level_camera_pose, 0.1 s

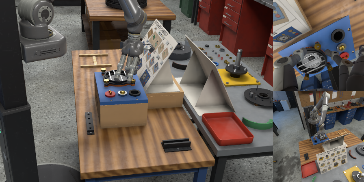R 7 691 1477, -3 100 -8, -31 -8 -95, 60, tips 0 -51 176, 30 125 157, 0 32 178, -30 125 157. Base. Camera 1694, 2 47 88, 100 -5 0
R502673619497600492469492405060t500500500i500500500m500500500r500500500 B500500500

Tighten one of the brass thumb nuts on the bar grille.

R503674618498600492479492403046t500512500m500495500r500499500
